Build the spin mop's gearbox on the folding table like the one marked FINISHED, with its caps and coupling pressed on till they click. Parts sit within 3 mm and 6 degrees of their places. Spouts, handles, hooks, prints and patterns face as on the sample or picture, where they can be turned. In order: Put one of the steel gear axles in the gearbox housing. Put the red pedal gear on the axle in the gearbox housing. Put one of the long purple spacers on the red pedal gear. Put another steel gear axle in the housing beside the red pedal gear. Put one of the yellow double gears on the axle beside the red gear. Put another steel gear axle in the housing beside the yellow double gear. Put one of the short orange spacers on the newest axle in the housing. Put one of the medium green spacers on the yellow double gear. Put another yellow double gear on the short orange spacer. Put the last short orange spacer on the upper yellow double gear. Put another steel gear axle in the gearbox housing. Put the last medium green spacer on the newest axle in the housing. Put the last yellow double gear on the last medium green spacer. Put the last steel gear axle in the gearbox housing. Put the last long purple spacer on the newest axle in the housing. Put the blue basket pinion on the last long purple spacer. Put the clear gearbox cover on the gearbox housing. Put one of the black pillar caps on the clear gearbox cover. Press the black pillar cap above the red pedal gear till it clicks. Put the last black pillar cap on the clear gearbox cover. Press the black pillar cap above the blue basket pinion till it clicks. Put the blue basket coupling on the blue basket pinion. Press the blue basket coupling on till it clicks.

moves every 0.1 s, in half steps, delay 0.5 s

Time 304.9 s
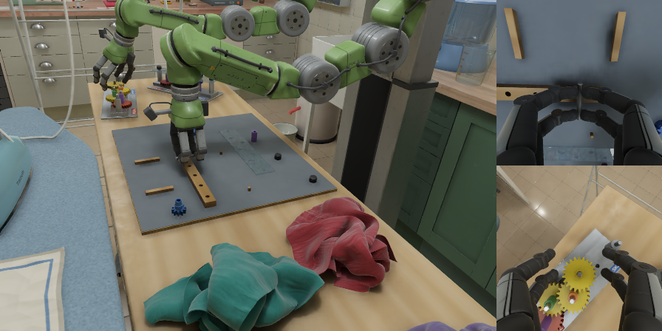C529 R394595552458588522546500589070t518457647i518543647m482543647r482457647e496547557 L472605443500600500459500591003t518510630i518491630m482491630r482509630e544561465

Lt500502500i500498500r500502500
Lt500503500i500497500m500498500r500502500
Lt500503500i500497500m500497500r500503500
L502500500t500504500i500495500m500494500r500505500
Lt500504500i500495500r500505500
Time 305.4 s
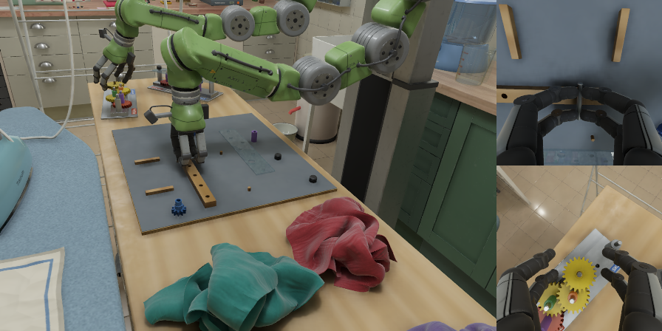C529 R394595552458588522546500589070t518457647i518543647m482543647r482457647e496547557 L472607443500600500459500591003t518510630i518491630m482490630r482509630e544562466

hold
Lt500501501i500498501
hold
hold
L502490500
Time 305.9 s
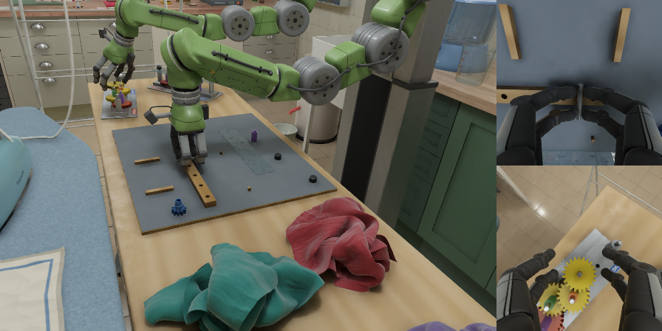C529 R394595552458588522546500589070t518457647i518543647m482543647r482457647e496547557 L472607443500600500459500591012t518514630i518486630m482486630r482514630e544562466

L504478501
L502460498
L502446500
L502442500
L504444499
L511452486502496500500
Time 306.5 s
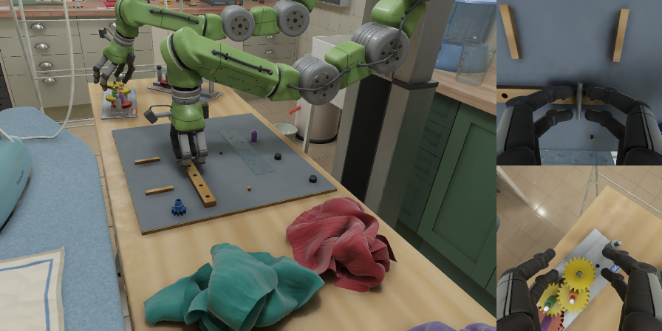C529 R394595552458588522546500589070t518457647i518543647m482543647r482457647e496547557 L472604443500600500459500591017t518516631i518484631m482484630r482516630e544561466

L519460471502490500500
L531466450500482500500
L542468432500476500500
L553472415500472500500
L560474407500468500500
